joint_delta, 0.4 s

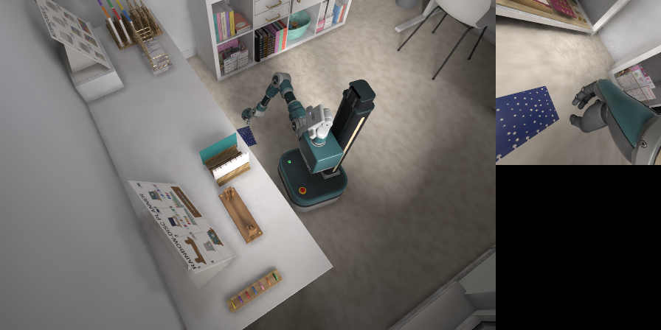R joints 11 98 -75 97 11 -35 125, 256 -625 118, -9 -11 -99, 58 -81 3, 18, tips 15 30 124, 24 63 125, 6 64 125, -10 40 66, -21 39 60. Torso joints 69. Base. Camera 663 684 1990, -13 -44 -89, -95 32 -1

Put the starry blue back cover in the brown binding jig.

R496445496451481495504546t500477500i500523500m500523500r500501499l500500500 B500500500
